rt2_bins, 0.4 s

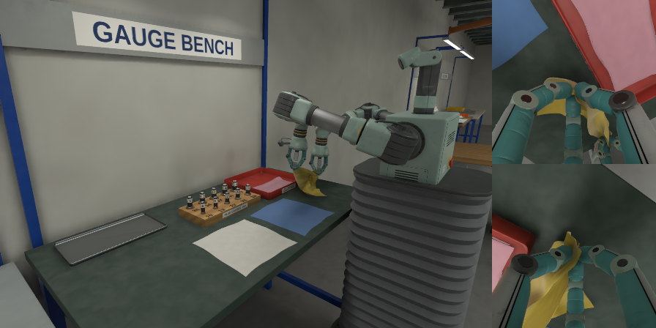R 504 -189 931, 6 0 -100, -100 0 -6, 6, tips 0 -11 148, 9 7 147, -9 8 147. L 519 18 1001, 14 -1 -99, 99 0 14, 4, tips 0 9 147, 9 -6 147, -8 -6 147. Base. Camera -192 1156 1372, 64 -72 -26, -75 -67 0

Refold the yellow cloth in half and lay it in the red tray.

0 129 128 128 128 128 128 255 128 128 128 128 128 128 128 128 128 128 128 128 128 128 128 252 128 128 128 128 128 128 128 128 128 128 128 128
